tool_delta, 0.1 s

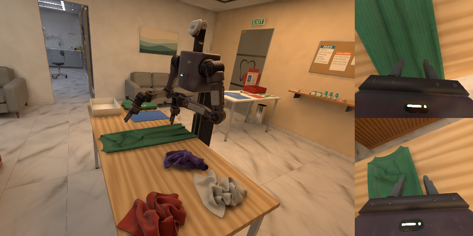R -332 514 1178, -49 81 -33, -33 18 93, 50. L 8 528 1266, -14 99 -2, -16 0 99, 50. Base. Camera 1423, 4 36 93, 99 -11 0

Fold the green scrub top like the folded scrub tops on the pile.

R502499501500499499500 L508495500500500499500 B500500500
